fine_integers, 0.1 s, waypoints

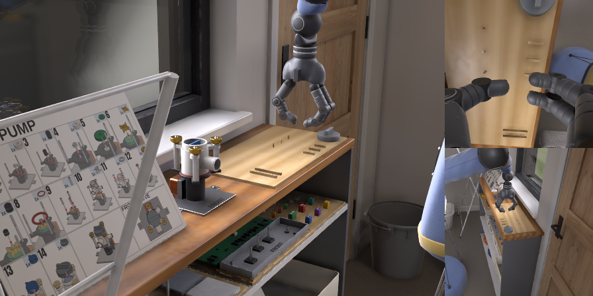R 603 -202 944, 1 0 -100, -100 -7 -1, 26, tips 0 -25 159, 15 23 160, -15 23 160. Camera -175 1274 1427, 54 -78 -32, -82 -57 0
60285,-20196,94399,-22947,21394,-134,2608,0,-2536,15911,1517,2316,16032,-1517,2326,16017

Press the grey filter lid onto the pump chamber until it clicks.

59903,-23708,93632,-22724,21627,-738,2606,0,-2550,15915,1517,2278,16024,-1517,2289,16009
